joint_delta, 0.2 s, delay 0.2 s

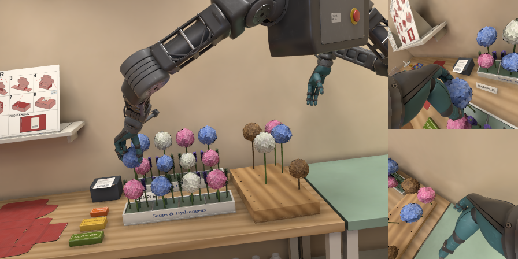R joints -37 20 39 136 49 -96 31, 250 -395 340, -25 49 -84, 77 -43 -48, 96, tips 15 -12 123, 21 106 124, 4 106 125, -13 107 122. L joints 42 55 -70 87 31 -44 65, 585 337 227, 1 -7 -100, -98 -20 0, 62, tips 15 -5 124, 24 -84 125, 6 -82 125, -10 -40 65. Torso joints 764. Base. Camera -635 1067 617, 74 -64 -21, -67 -74 -11

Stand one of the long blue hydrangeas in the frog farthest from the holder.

R500500500500500499500500 L506490482476497518507485t500498500i500501500m500501500r500500500 B500500500
